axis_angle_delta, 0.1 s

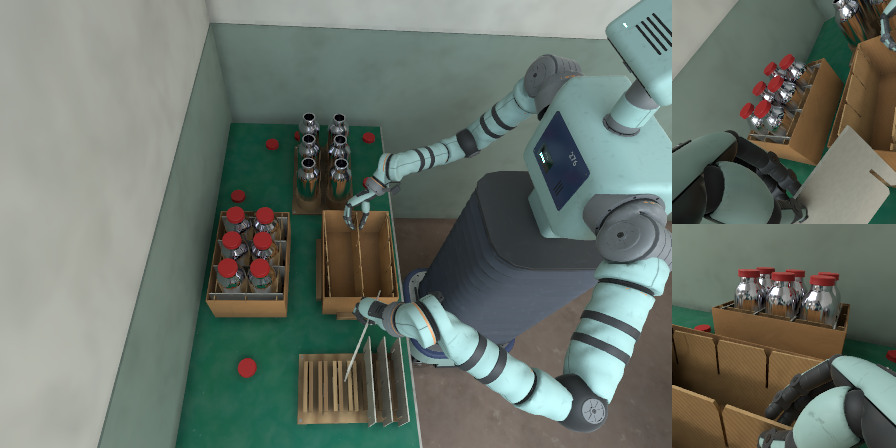R 501 -46 117, 0 66 -75, 100 0 0, 8, tips 13 29 105, 20 49 105, 5 50 105. L 511 292 267, 0 0 -100, -84 54 0, 0, tips 13 -33 105, 20 -46 105, 5 -44 105. Base. Camera 640 567 1086, -7 -54 -84, -100 3 6

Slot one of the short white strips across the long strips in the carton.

right position: 0.0 0.0 0.0; rotation: 0.99 -0.10 0.13 0.1; gripper: 0.8; thumb: 0.0 0.0 0.0; index: 0.0 0.0 0.0; middle: 0.0 0.0 0.0
left position: -0.5 -1.9 0.0; rotation: -0.01 0.01 -1.00 8.5; thumb: 0.1 -0.8 -0.3; index: -0.1 0.2 -0.1; middle: 0.0 0.5 -0.2
base: 0.0 0.0 0.0
